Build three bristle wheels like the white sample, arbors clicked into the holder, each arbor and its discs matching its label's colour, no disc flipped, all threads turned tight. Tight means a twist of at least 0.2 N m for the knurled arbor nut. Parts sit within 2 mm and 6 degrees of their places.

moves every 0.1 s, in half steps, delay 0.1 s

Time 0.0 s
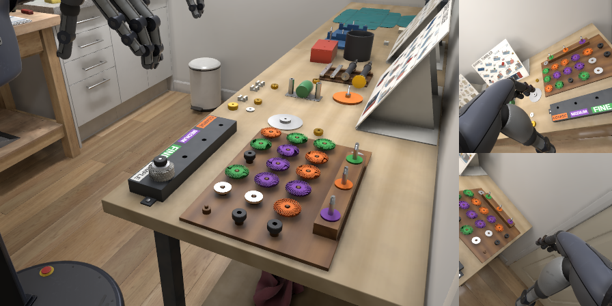C531 R463535371500600500598500482096t515488623i521606624m504606625r487607622l472604602e396520316 L470542469500600500402500518096t515512623i521394624m504394625r487393622l472396602e441516551

hold
B505500496
B518500488
B534499477
R512506495 B544499470
L515506492 B545499470
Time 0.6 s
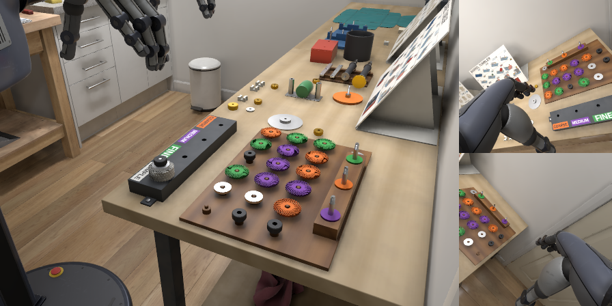C531 R468534365501600500597499477096t515488623i521606624m504606625r487607622l472604602e398520313 L479541462501600499403501523096t515512623i521394624m504394625r487393622l472396602e452516547

B537499475
B522500484
L483492508
hold
hold
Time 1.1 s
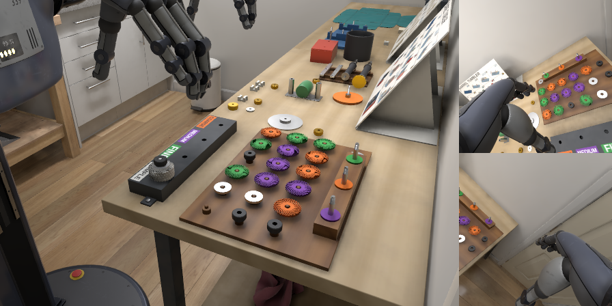C531 R478535353499600500596501471096t515488623i521606624m504606625r487607622l472604602e403520307 L495542450499600500404499529096t515512623i521394624m504394625r487393622l472396602e474516535

hold
hold
hold
hold
hold
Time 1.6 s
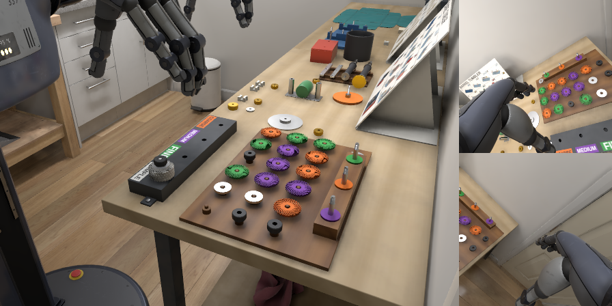C531 R478535354500600500596501471096t515488623i521606624m504606625r487607622l472604602e403520307 L495542450500600500404500529096t515512623i521394624m504394625r487393622l472396602e474516536

hold
hold
Lm500501500
Li498500500m500515500r500508501l500501501
Li496500500m500547485r500538496l502520507
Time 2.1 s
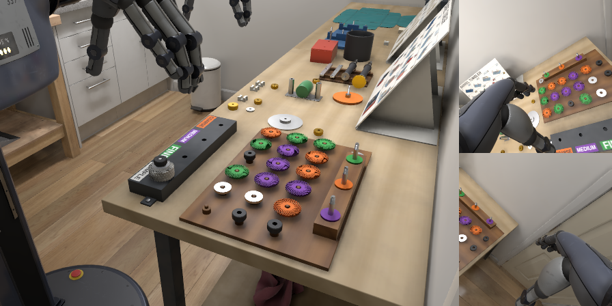C531 R477535354500600500596500471096t515488623i521606624m504606625r487607622l472604602e403520307 L494542450500600500404500529096t515512623i521394624m504395625r487393622l472396602e474516536

Li495500500m501554465r502562471l505552498
Lm502540454r502552451l507562471
Li498500500m502516466r503525452l505539452
Ll502512463
Lm501501494r500500491l500499483
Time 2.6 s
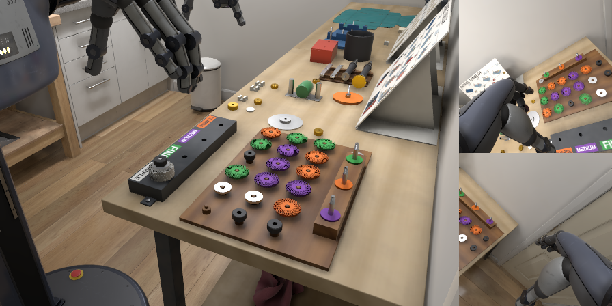C531 R477535354500600500596500471096t515488623i521606624m504606625r487607622l472604602e403520307 L494542451500600500404500529072t515512623i516395624m506456577r490460571l479462569e474516536

Lm500501498r500500498
R491500495 L509506496t500492501i500508501
R477500487 L530520490t500488501i500511501r500500499
R464500480 L555536482t500487501i500512501
R455500475 L575550475t500490497i500513491
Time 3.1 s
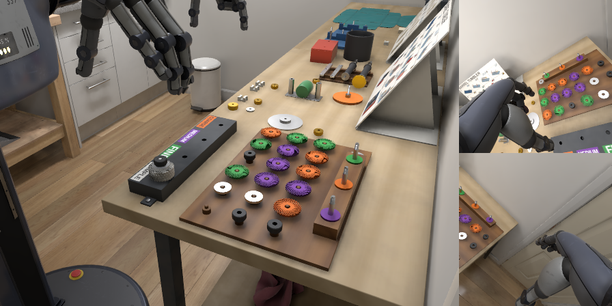C531 R473535353500600500596500471096t515488623i521606624m504606625r487607622l472604602e401521306 L498544449500600500404500529057t515503624i515404625m506457574r490460566l478461560e474517535

R450500472 L588558473t500489491i500514486
R448500471 L593562472t501487483i501512484
R453500475 L595562472i501510491e519526468
R460500479 L595562472t500489491i501510496e521524460
R471500486e466502495 L595562470t501490497i501506499e518524457
